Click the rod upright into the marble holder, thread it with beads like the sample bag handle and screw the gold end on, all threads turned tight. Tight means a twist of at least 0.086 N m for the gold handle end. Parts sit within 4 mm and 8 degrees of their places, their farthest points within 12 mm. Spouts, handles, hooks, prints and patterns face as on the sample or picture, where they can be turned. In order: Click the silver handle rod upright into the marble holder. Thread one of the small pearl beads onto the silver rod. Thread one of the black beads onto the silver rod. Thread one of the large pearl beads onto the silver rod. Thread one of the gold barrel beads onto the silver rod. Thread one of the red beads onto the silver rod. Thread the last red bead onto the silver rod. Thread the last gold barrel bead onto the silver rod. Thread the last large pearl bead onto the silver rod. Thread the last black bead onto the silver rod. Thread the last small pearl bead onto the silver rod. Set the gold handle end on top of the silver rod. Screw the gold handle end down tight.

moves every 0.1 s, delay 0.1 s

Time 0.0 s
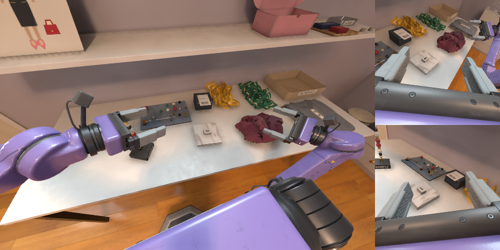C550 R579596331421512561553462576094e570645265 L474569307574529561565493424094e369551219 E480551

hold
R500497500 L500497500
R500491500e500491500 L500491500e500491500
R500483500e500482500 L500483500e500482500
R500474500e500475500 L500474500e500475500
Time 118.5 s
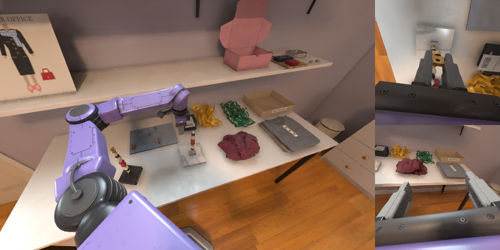C545 R629598220503512599592462501094e569648189 L490625358500600500484500599021e411576328 E534545

L527479504500477500500
L529484505500477500500
L531491506500478500500
L532496507501480500500
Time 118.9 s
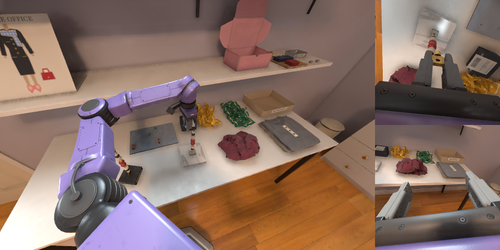C545 R629598220503512599592462501094e569648189 L499617360500600500456500590021e419573332 E534545

L527502507500484500500
L521505506500489500500
L512505504500494499500
hold
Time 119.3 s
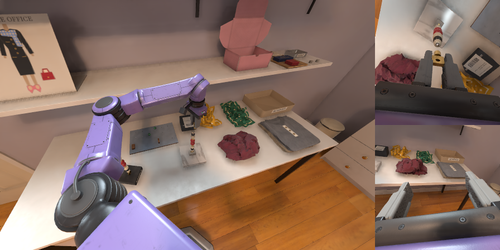C545 R629598220503512599592462501094e569648189 L508618362499600499440500580021e429573335 E534545

hold
hold
hold
L495500496
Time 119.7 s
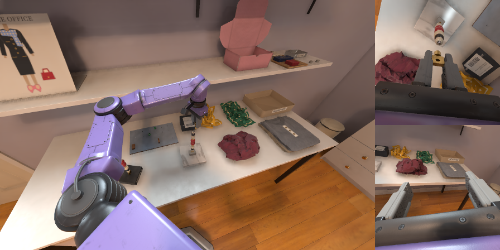C545 R629598220503512599592462501094e570648189 L509618363500600500440500580021e430573336 E534545

L491501493
L489502492
L490504493
L494505496
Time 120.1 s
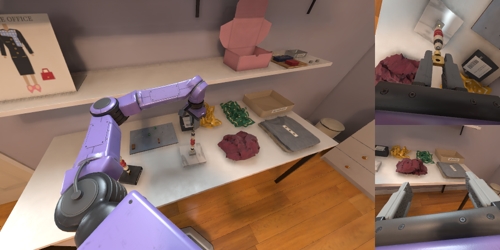C545 R629598220503512599592462502094e570648189 L506619360501600500440500580021e427574335 E534545

L498506498500500501500
L500505499
L500504500
hold
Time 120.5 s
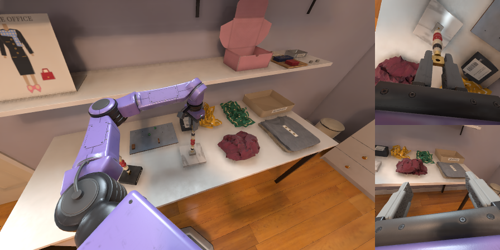C545 R629598220503512599592462502094e569648189 L505621360499600500439500580021e426574334 E534545

hold
hold
hold
L500501499500521500500
L500501499500543500500
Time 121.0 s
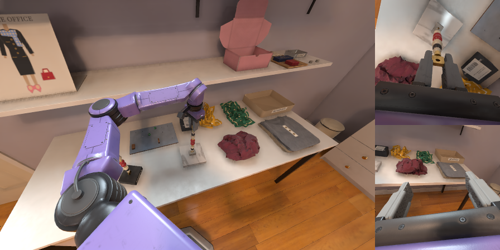C545 R629598220503512599592462501094e569648189 L505621360500600500439500580021e426574335 E534545

L500501500500558500500
L500501500499562500500
L500501499499563500500
L500501499499564500500
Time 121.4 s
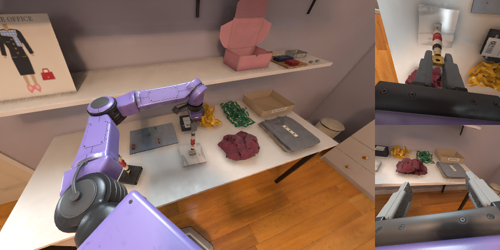C545 R629598220503512599592462501094e569648189 L505621360500600500494500600021e426572334 E534545

L500501499499564500500e500498500
L500501499499563500500
L500501499499563500500
L500501499499563500500
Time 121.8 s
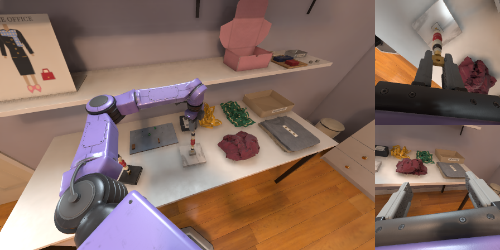C545 R629598220503512599592462501094e569648189 L505621360500600500566500575021e426571334 E534545

L500501499499563500500
L500501499499563500500
L500501499500563500500
L500501499500563500500
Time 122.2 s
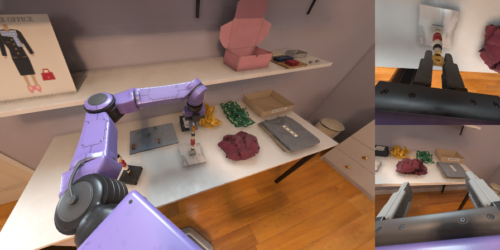C545 R629598220503512599592462501094e569648189 L505621360500600500600500508021e425569334 E534545

L500501499499563500500
L500501499499563500500
L500501499500563500500
L500501499500563500500e501499500
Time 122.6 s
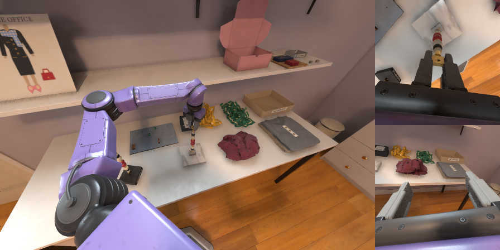C545 R629598220503512599592462501094e569648189 L505621360500600500577500436021e425566333 E534545

L500501499500563500500
L500501499500563500500
L500501499500563500500
L500501499500563501500
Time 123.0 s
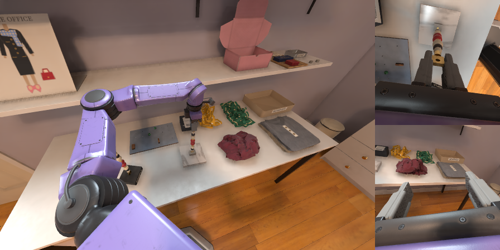C545 R629598220503512599592462502094e569648189 L505621360500600500511500401021e425565333 E534545

L500501499500563500500
L500501499500563500500
L500501499500563500500
L500501499500563500500
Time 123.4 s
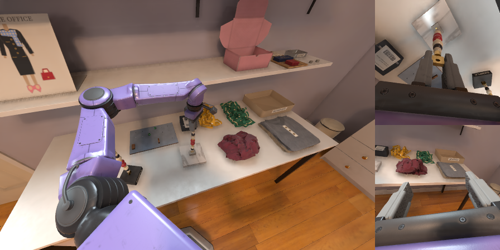C545 R629598220503512599592462501094e569648189 L505621360500600500439500421021e426562333 E534545

L500501500500563500500
L500500500500563500500e501498500
L500500500500563500500
L500500500500560500500
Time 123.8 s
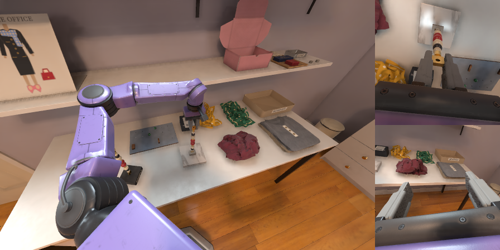C545 R629598220503512599592462501094e569648189 L505621360500600500400500496021e426561332 E534545

L500500500500542500500
L500500499500521500512
hold
hold
